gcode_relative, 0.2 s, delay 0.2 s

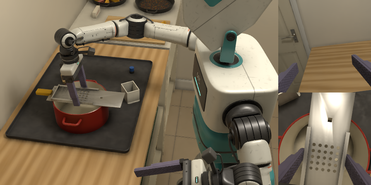R 564 -219 120, -11 3 -99, 23 97 0, 94. L 369 408 308, 93 -15 -33, -16 -99 -2, 128. Base. Camera 392 948 1054, -4 -78 -62, -100 6 0

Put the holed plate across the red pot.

T1 G91 G1 X0.4 Y0.1 Z-0.2 A0.0 B0.0 C0.0 S83.7
